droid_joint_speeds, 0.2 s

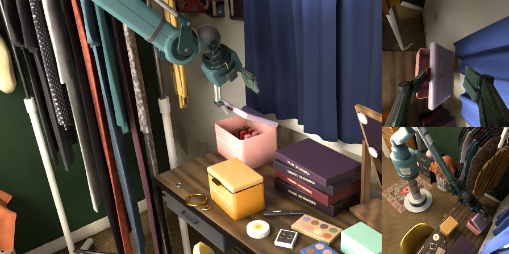R joints -37 54 135 20 62 82, 863 734 991, 20 52 -83, 71 51 48, 112. Torso joints 339. Camera 1059 -749 1560, -23 89 -40, 97 19 -12

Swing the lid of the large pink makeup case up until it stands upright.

[0.01, -0.09, -0.28, 0.01, 0.02, -0.01, 0.56, 0.000]
